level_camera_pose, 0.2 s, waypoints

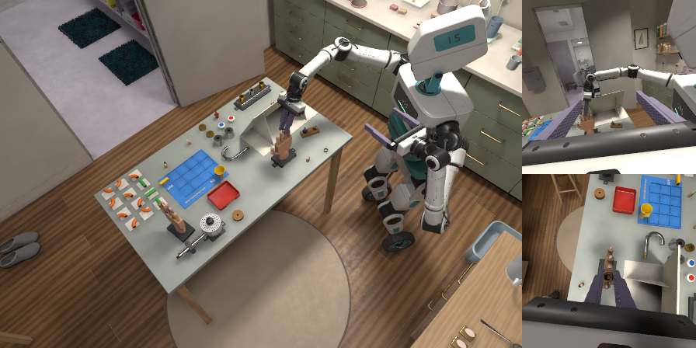R 17 1306 1120, -26 94 -23, -67 0 74, 22. L 384 1054 930, -54 11 84, 84 2 54, 128. Base. Camera 1526, -6 83 55, 100 7 0
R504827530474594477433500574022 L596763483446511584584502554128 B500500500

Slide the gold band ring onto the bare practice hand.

R504828530475594477433500574000
